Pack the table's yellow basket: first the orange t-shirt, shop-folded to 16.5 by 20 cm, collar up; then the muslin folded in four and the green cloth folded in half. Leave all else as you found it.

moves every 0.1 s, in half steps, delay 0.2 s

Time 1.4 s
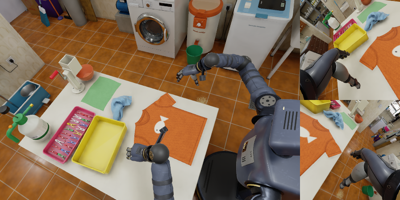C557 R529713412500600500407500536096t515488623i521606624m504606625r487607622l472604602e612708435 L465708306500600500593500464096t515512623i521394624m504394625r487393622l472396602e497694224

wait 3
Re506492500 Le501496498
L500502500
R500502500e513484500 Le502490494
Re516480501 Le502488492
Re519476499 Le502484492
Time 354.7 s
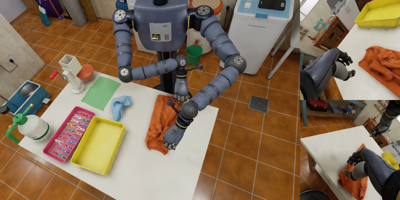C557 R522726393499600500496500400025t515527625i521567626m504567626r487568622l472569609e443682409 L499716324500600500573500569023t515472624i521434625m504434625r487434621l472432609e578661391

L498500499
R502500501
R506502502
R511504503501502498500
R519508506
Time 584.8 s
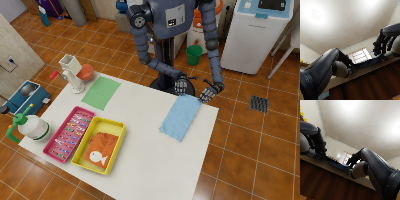C557 R524746412489518402491402483006t515535624i521556625m504556625r487553622l472553609e460732487 L550746400428518433509598517001t515464625i521447626m504451626r488447622l473442610e582725502

Rt500505500i500494500m500495500 Lt500488497i499507498m500505498r500504500l500506499
Rt500507500i500494499m500494500 Lt502475490i498513495m500509495
Rt500509499i499493498 Lt504463482i497520491m501513493
Rt501518494i498490496m500494497 Lt505460479i497521490m502514492
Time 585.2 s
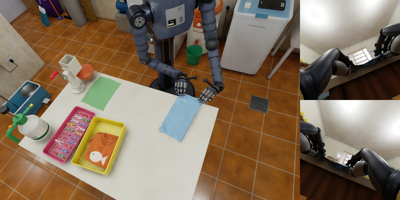C557 R524746412489518402491402483000t515537626i522553626m504552626r487547622l473549609e460732487 L550746400428518433509598517000t515464626i521449626m504450628r488452622l473450609e582725502

Rt503532486i498483493m501490494
Rt505542478i497477489m501487492 Lm502513492
Rt506541479 Lt505460479
hold
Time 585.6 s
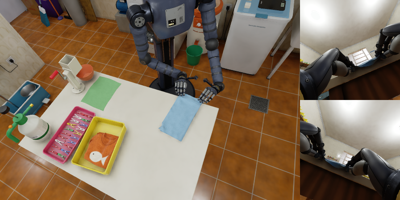C557 R524746412489518402491402483000t513538626i518552626m504551626r487547622l473549609e460732487 L550746400428518433509598517000t515463626i522450625m503450627r488453622l473451609e582725502

hold
hold
hold
R500490500502500499500 L500490500502500499500
R501476498505500497500 L500478500505498497500
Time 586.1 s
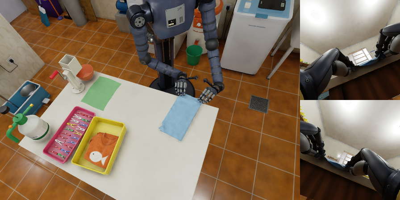C557 R524746412489518402491402483000t512539625i522549625m503551626r487547622l473549609e460732487 L550746400428518433509598517000t515463626i522450626m504449627r488453622l473451609e582725502

R499462498509498497500 L498462499507498496500
R497450497514498496500 L499450496512498493500e518506539
R495438490517498493500 L497438491517498493500
R491432483520498489500 L494432484519496491500
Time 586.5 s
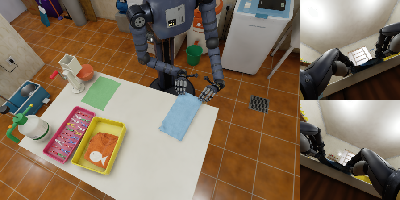C557 R524739412491525404489404476000t512539625i522549625m503551626r487547622l473549609e457732490 L549739399430525433512597523000t515463626i522450626m504450627r488453622l473451609e585726508

R489432474520496489500 L490432476522496490500
R487434467520496489500e482498478 L488434469522496490500
R484438462519498491500e478498449 L487438467519498491500
R485438460519498491500e480496435 L486440464519498491500
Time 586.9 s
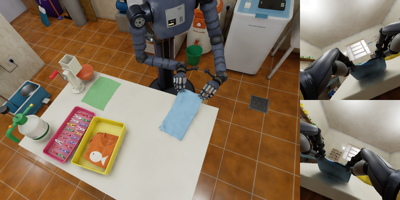C557 R522725407495540408482409461000t512539625i522549625m503551626r487547622l473549609e452731490 L548725395434540437518591538000t515463626i522450626m504450627r488453622l473451609e595723510

R486440462519496493500e485494439 L488438465519496491500
R486438464517494493500e495494455 L490436470517494493500
R488438465517494493500e505496468 L493436475516492494500
R490436464516492494500 L493436475518490495500
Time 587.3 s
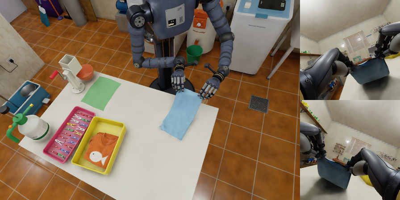C557 R519712399501553415479417449000t512540625i522549625m503551626r487547622l473549609e449730478 L545712388438552441522583551000t515463626i522450626m504450627r488453622l473451609e611711500

R491436462516490494500 L495436474518490495500
R493438460516488494500 L498438472516488494500
R493440460516486494500e514488448 L499440475516486494500
R493440460514484496500e512484439 L501440475514484494500
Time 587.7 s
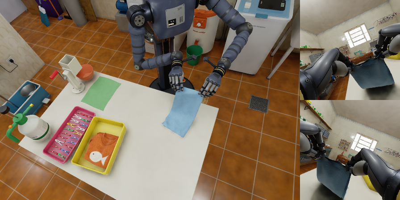C557 R517699391509563423479425437000t512540625i522549625m503551626r487547622l473549609e453729470 L544699382444561444521575562000t515463626i522450626m504450627r488453622l473451609e626682485

R495440461511484497500e510480438 L501440477512482495500
R497440461509482497500e508476438 L501440477509482497500
R497438461505482497500e502472438 L502440480507482496500
R497440461503482497500e500470439 L501440482505482497500
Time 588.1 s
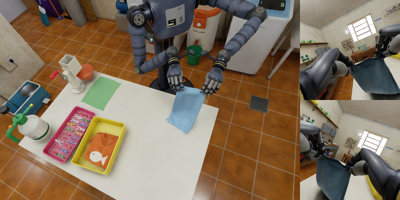C557 R517686382520569430486432428000t512540625i522549625m503551626r487547622l473549609e455725457 L545686377453568443514569571000t515462626i522450626m504450627r488453622l473451609e627654476

R499440462502480499500 L501440484502482499500
R500442460500480500500 L500440485501480498500
R502442459500478500500 L502440486501478498500
R504442459501476498500 L502442486501476498500e471438487
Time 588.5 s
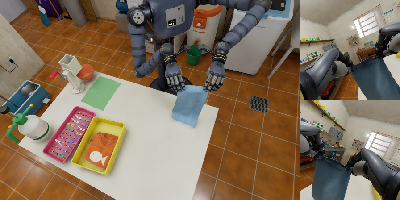C557 R517673374530570435496433426000t512540625i522549625m503551626r487547622l473549609e454718444 L545674373463570439504567574000t515462625i522450625m504450627r488453622l473451609e623638472

R504442459501474498500 L502442486500474500500e468440488
R506444460500472500500 L500442487500472500500e466446488
R508446461500472500500 L502446488500472500500e467452490
R508450461498472499500 L503448490500474500500e466458490
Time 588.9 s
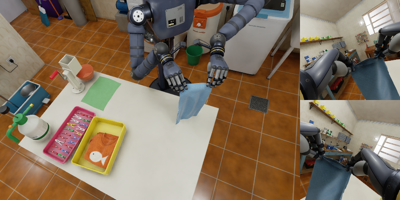C557 R518661366542570443510434426000t512540625i522549625m503551626r487547622l473549609e451708432 L546661370475570433490567574000t515462625i522450625m504450627r488453622l473451609e617626470

R509456465498476499500 L502456492500476500500e467464490
R509462471500478500500 L502462494500478500500e471472491
R506472479500484500500 L502472494500484500500e477480493
R504482487500490500500 L501480496500488500500
